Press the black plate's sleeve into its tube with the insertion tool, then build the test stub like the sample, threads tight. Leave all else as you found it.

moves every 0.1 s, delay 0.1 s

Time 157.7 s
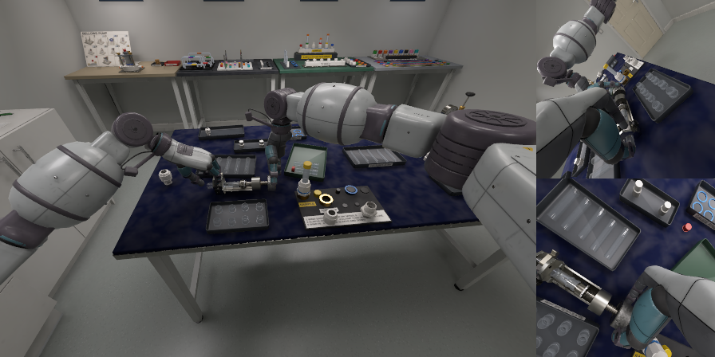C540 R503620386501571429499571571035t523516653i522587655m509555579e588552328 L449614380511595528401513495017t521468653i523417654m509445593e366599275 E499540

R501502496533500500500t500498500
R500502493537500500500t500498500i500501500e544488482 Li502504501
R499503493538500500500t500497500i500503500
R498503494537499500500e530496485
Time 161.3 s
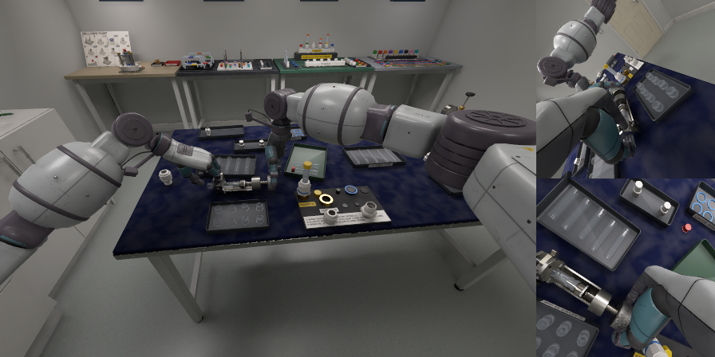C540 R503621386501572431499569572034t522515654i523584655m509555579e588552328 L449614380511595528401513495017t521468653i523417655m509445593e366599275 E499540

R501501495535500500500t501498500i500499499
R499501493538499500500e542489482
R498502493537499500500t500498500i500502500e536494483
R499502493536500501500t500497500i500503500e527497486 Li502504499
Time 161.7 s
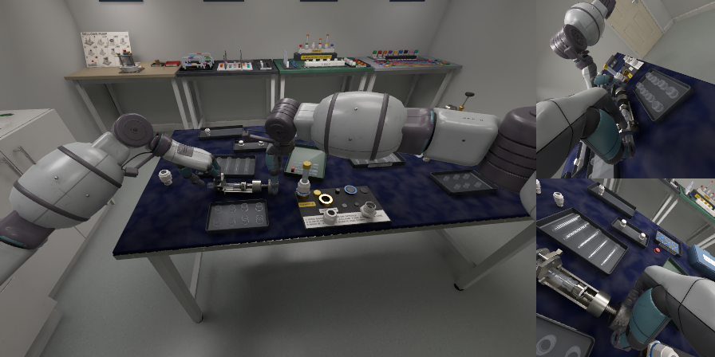C540 R504622386501597477498523597037t523513654i523585654m509555579e605548322 L449615380511595528401513495017t521468653i523416655m509445593e365599276 E499540

R499504494534500501500e520503489
R499504494534499500500t500499500m500500501e512514492
R498504495527500500500t499504500i499505500m500499506e506519495
R498504498514500501500t499507500i499506500m500498509e501511498 Li502506500
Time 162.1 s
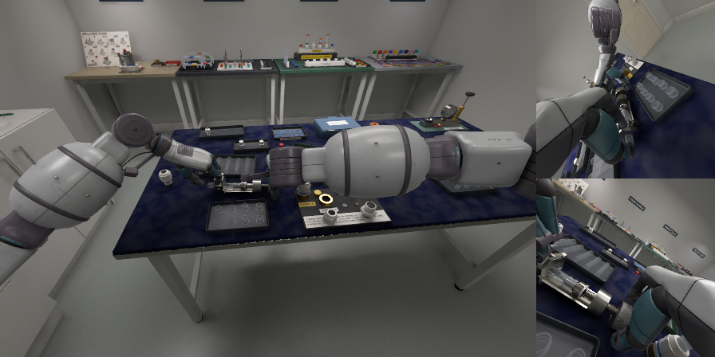C540 R504621384500596527498473596041t523510654i523588654m509555580e615549317 L449615380511595528401513495018t521468653i523415654m509445593e365599276 E499540

Rt499508500m500499509e501504499
Rt500506500
Rt500506499
Rt500506499 Li503507500
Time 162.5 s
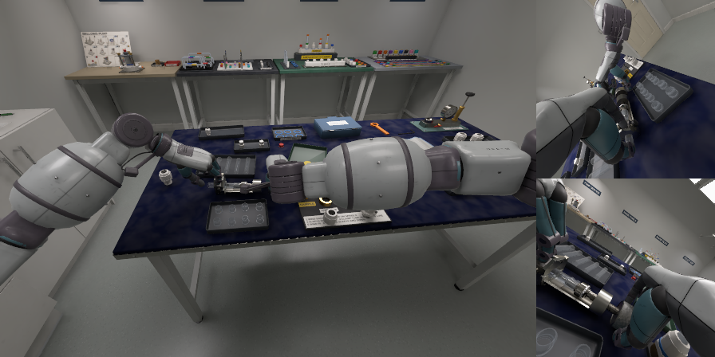C540 R503621384499594534498466594038t521515654i522594654m509554590e615552316 L449615380511595528401513495018t521468653i522415654m509445593e366599276 E499540

R500504504501500499500t500502500i500499501m500501503
R500503503502500499500t500501500i500496500
R500503503504500500500t499500500
R500504502505500500500i501494500
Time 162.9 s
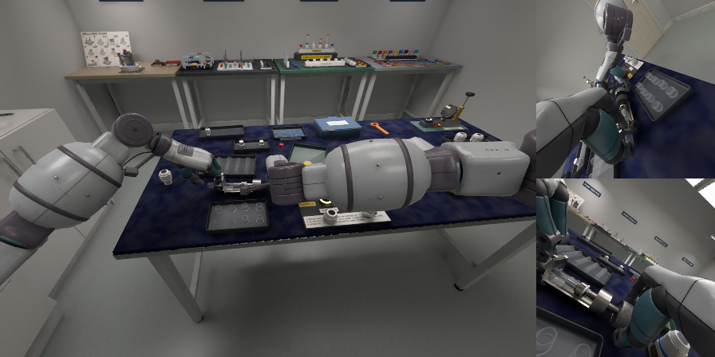C540 R504621384499593536498464593037t522516653i522592655m509555593e615552316 L449615380511595528401513495018t521468653i523415655m509445593e366599276 E499540

Rt500501500
Ri500496500 Li503507500
R500505505497501499500t500508500i500494499m500500499
R500505506491501499500t501521498i502483496m500499496
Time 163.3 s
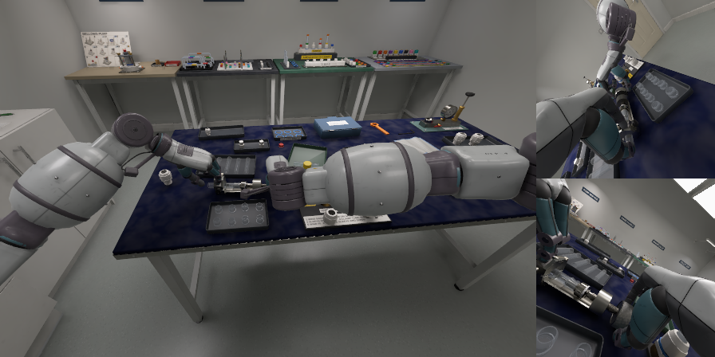C540 R503621384499592539498461592035t522516653i522588655m509555593e616553316 L449615380511595528401513495017t521468653i523415655m509445593e365599276 E499540

R500503507486500500500t502533494i505472492 Li503507500
R500501509477500500500t502535492i505470490m500500496e497496502
R500501510469500499500t502537492i505469490m500500496e491495506
R499501510465500500500m500500496e484489510
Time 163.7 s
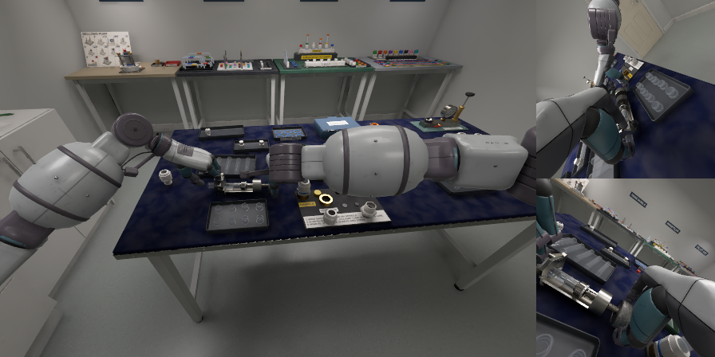C540 R504622385500599513499487599031t522518653i523586654m509554588e615552317 L449615380511595528401513495017t521468653i522415655m509445593e365599276 E499540

R499501511464500500500t502536492m500500496 Li503507499
R500501511463500500500m500500496
R500501510463500500500
R499499510463500500500m500500496
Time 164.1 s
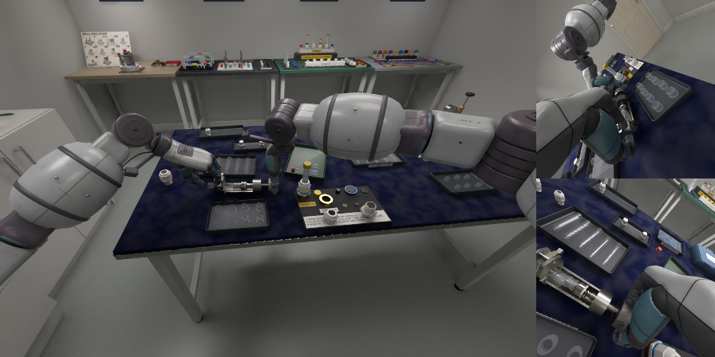C540 R504622385501592462499538592031t522518654i523585654m509554583e605549322 L449615380511595528401513495017t521468653i523416655m509445593e366599276 E499540

R499496510466500500500e453505517 Li503507499
R499496507478500500500e467503511
R500497504491500500500m500502498e486499505
hold
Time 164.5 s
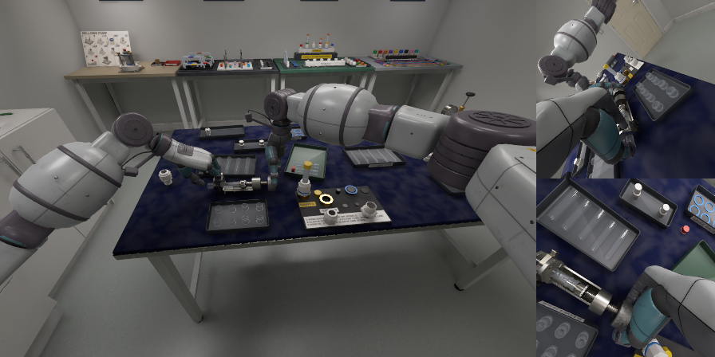C540 R503621386501571430499570571031t522519654i522586654m509554580e589552328 L450614380511595528401513495017t521468653i523417654m509445593e366599275 E499540

hold
R500499503497500500500t500527495i504476494 Li502505500
R501500503498500500500t500509499i501492499m500499500
R501502501511500500500t500499500i500500499
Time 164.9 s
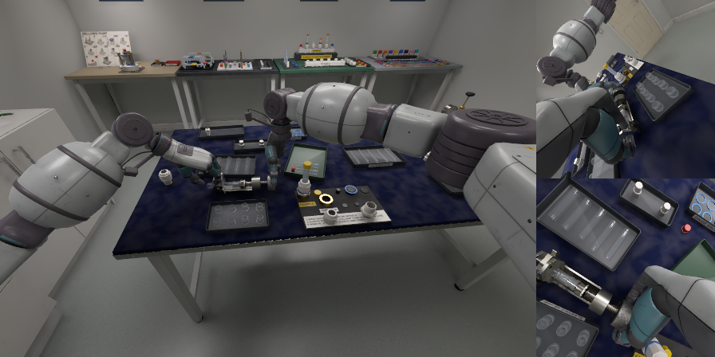C540 R503620386501571429499571571032t523519654i523587655m509556578e588551328 L449614380511595528401513495017t521468653i523417654m509445593e366599276 E499540

R501503498527500500500i500500499 Li502505500
R501502495535500500500t501499500 Li502505500
R499502493537500500500t500499500i500500501e542491482
R498502493537500501500t500498500i499502501e535495483
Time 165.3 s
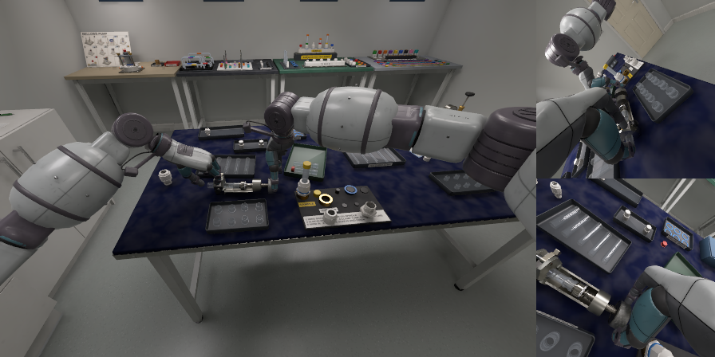C540 R504621386501590456499544590035t523517654i522588654m509555578e601549324 L449614380511595528401513495017t521468653i523416655m509445593e365599276 E499540

R498502493536499501500t500498500i499502500e527496486
R499504494534499500500e518502490
R499505494533500500500m500500501e512515492
R499505496527500500500t500504500i500503500m500499507e508519494
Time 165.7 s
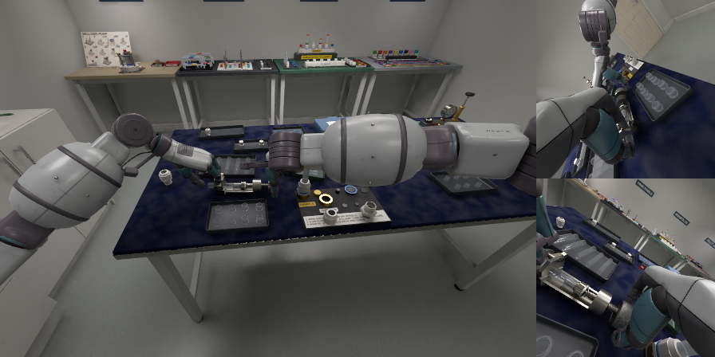C540 R504621385500599516498484599038t523514654i522590654m509555578e613547318 L449615380511595528401513495017t521468653i522415655m509445593e365599276 E499540

R498504498514500500500t499506500m500499510e502512498 Li503506499
R499504502504500500500m500499509
Rt499504499i500501500m500500506
Rt500504499
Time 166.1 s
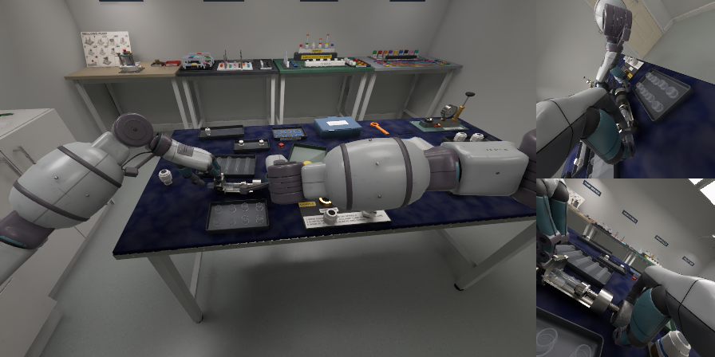C540 R503621384499594534498466594035t522518654i522593654m509554589e615552317 L449615380511595528401513495018t521468653i523415655m509445593e366599276 E499540

R500503503501500500500t500501499i500498500m499500504
R499503503503500500500i500496500 Li503507500
R499503502504500500500
R500504502504500500500t500501500i500496500
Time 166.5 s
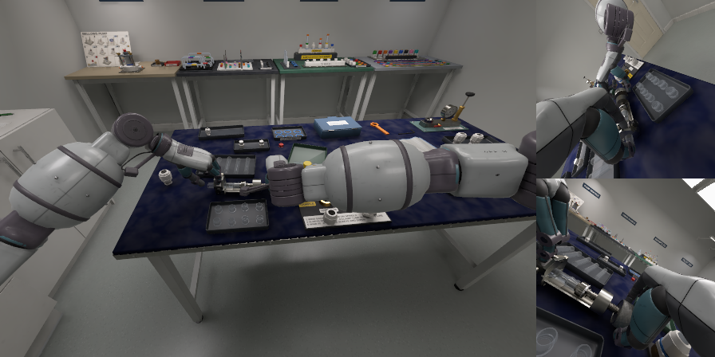C540 R503621384499593537498463593034t521518653i522591654m508554593e615553316 L449615380511595528401513495017t521468653i523415655m509445593e365599276 E499540

R500504502i500496500
R500504503499501499500t500506500m500501500
R500504504495500499500t501519498i502484497m500500497 Li503507499
R500503506490500500500t502530495i504473493m500499496e498490502
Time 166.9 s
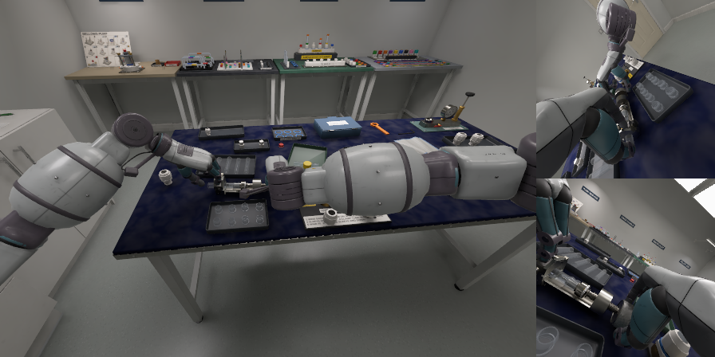C540 R503621384499593538498462593032t521519653i522590655m508554593e615554316 L449615380511595528401513495017t521468653i523415655m509445593e365599276 E499540

R500502508483501500500t502533493i505469491m500500496e496492503 Li503508499
R500501509474500499500t502536492i505469490m500500496e496496503
R500501509467500499500i505470491m501500496
R500501510464500500500m500500496
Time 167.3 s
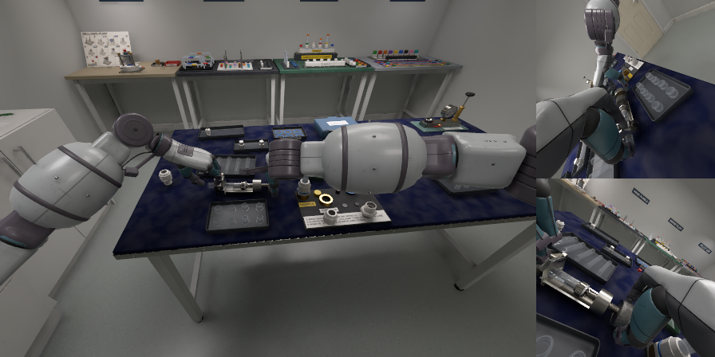C540 R503622385500600510498490600030t522519653i522587654m508554587e614551317 L449615380511595528401513495017t521468653i523415655m509445593e366599276 E499540

R499501510463500500500m500500496
R499502510463500500500
R499501510463500500500m500500496
R499499510463500500500e454504518
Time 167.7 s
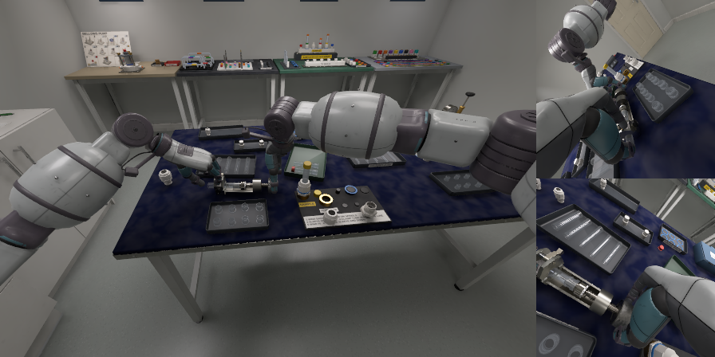C540 R503622385501591458499542591030t522520654i523587654m509554583e604549323 L449615380511595528401513495017t521468653i523415655m509445593e366599276 E499540

R499497509469500501500e456505516
R499497506482500501500m500502498e473504509
R500498503
hold
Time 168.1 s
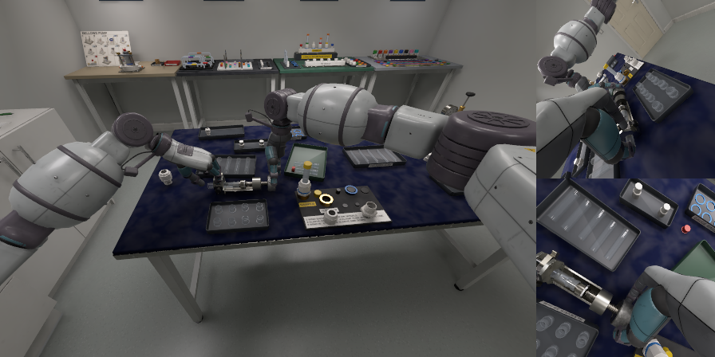C540 R503621386501571430499570571030t522521654i522588654m509555579e589552328 L449614380511595528401513495017t521468653i523416654m509445593e366599275 E499540

hold
R500500503497500500500t500521496i503480495
R500500503498500500500t500504500i500496500 Li502506500
R501502501511500500500t500499500i500501500
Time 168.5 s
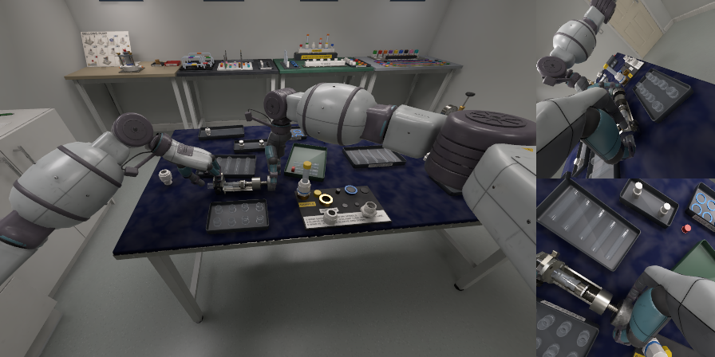C540 R503620386501571429499571571031t523521654i522589655m509556579e588552328 L449615380511595528401513495017t521468653i523417654m509445593e366599275 E499540

R501503498527500499500
R501503494535500500500t501499500e548488482
R499504492537500500500t500499500i500501500e543491482
R499504493537500500500t500498500i499503500e535498483
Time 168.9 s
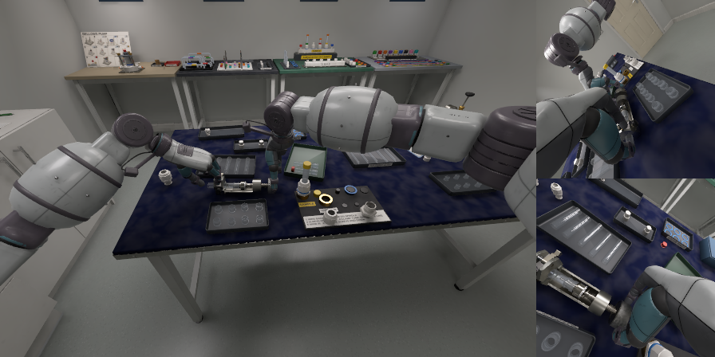C540 R504621386501593463499537593035t523518654i522590655m509556579e601548324 L449614380511595528401513495017t521468653i523416655m509445593e365599276 E499540

R498503494536499501500e527496486
R499504494534499501500i500502500e520501489
R499506493533500500500t500500499e512516492
R498506496527500500500e506520495
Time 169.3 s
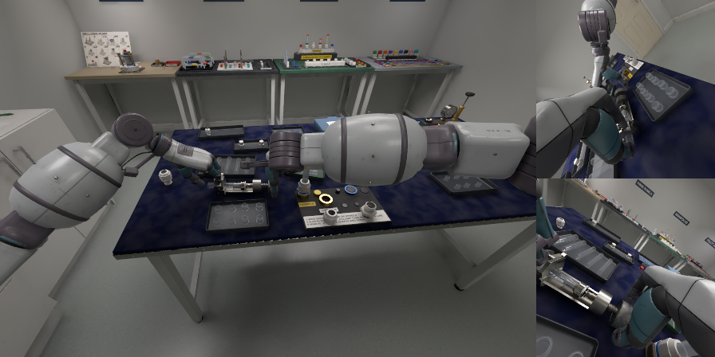C540 R504621385500599516498484599038t523516654i522593655m509556579e613547318 L449615380511595528401513495017t521468653i522415655m509445593e365599276 E499540

R498505499514500500500t500501500i500501500m500499502
R499504502504500500500t499504500m500499507
Rt499505500m500500507
Rm500500507
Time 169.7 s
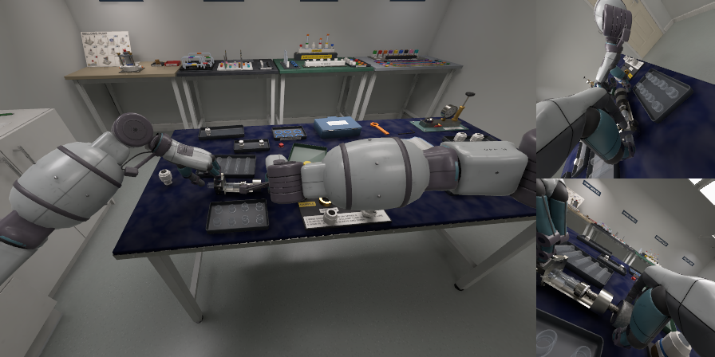C540 R503621384499594534498466594036t522517653i522594655m509555583e615552317 L449614380511595528401513495017t521468653i522415655m509445593e365599276 E499540

R500503502500500500500t499500500i500497500m500500508
R500503502502500500500i500495500m500499507
R500503502504500500500i500495500 Li503508499
R500504502505500499500i500495500
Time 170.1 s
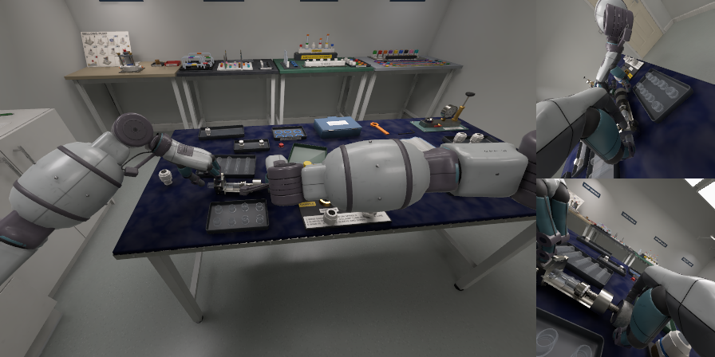C540 R503621384499593536498464593035t522518653i522591655m509554592e615553316 L449614380511595528401513495017t521468653i522415655m509445593e365599276 E499540

Rt500506499i500496499
R500505503499500500500t500519498i502484497m500500497
R500505504495500500500t501531494i504473492m500499496
R500503505490500500500t502534493i505469491
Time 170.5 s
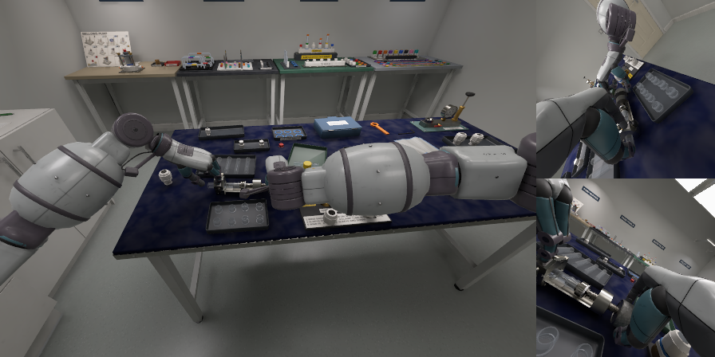C540 R503621384499592539498461592032t522519653i522589655m509554592e615554316 L449615380511595528401513495017t521468653i523416655m509445593e366599276 E499540

R500502507483501499500t502535492i505468490m500500496
R500502509474500499500i505469491m500500496e494495504
R500501510467500500500m500500496
R500502510464500500500m500500496
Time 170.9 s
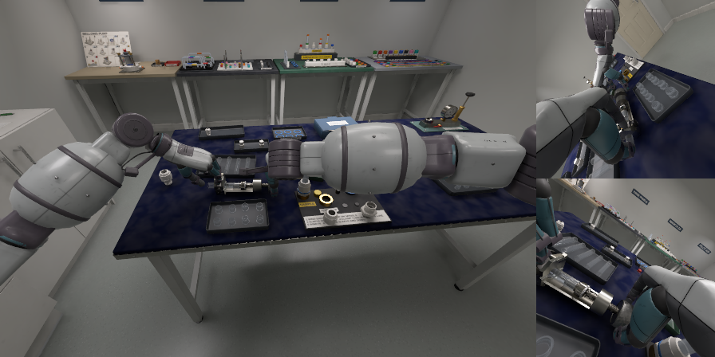C540 R503621385500599510498490599030t522519653i522587654m509553586e614551318 L450615380511595528401513495018t521468653i522415655m509445593e366599276 E499540

R500502510463500500500
R500503510462500500500m500500496
R500502510463500500500e461501518
R500499510463500500500m500501497e453503519
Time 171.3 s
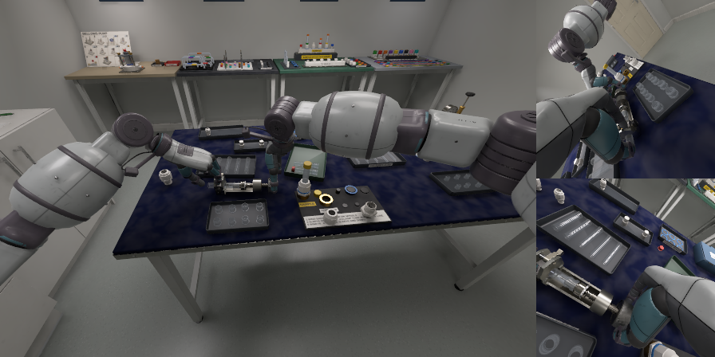C540 R503622386501591458499542591030t522519654i523587654m509554582e604550323 L450614380511595528401513495017t521468653i523415655m509445593e366599276 E499540

R499497508468500500500
R499497505482500500500 Li503508499
Rm500502499
R500498503
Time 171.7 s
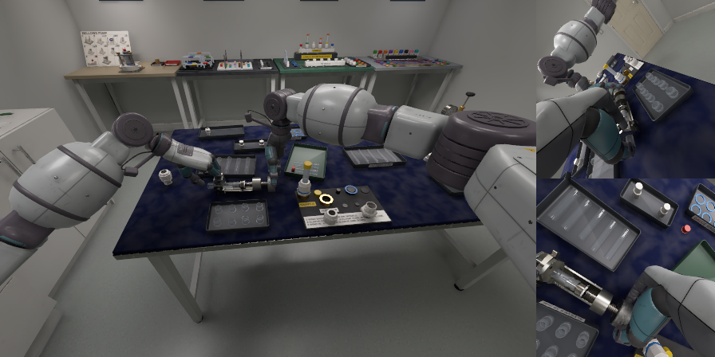C540 R503621386501571430499570571030t523520654i522588654m509555579e589552328 L450615380511595528401513495017t521468653i523417654m509445593e366599275 E499540

R501500503
R501500503498500500500t500521496i503480495
R501500503496500500500t500504500i500497500m500499500 Li503506500
R501501503501500500500t500499500i500501500
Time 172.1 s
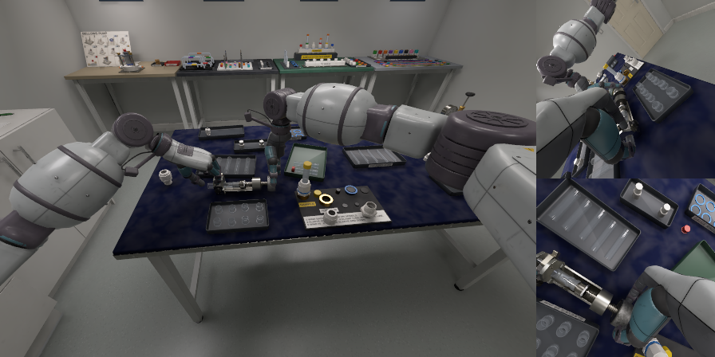C540 R503620386501571430499570571032t523520654i522589654m509556579e588552328 L449615380511595528401513495017t521468653i523417654m509445593e366599275 E499540

R501503500516500500500
R501503497530500500500t500499500e544488485
R500503494537500500500t500499500i500501500 Li502507500
R499504493538500500500t500499500i499503500
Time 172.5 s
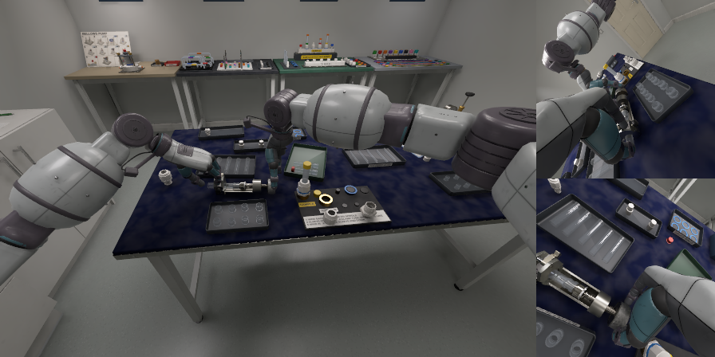C540 R503621386501589454499546589035t523517654i522589654m509555579e597549326 L449615380511595528401513495017t521468653i523416655m509445593e365599276 E499540

R498504493537500501500e533498484
R499504494535500501500i500502500e525498487
R499505494534499500500e517506490 Li503507499
R498505494533499500500t501502499e512517492
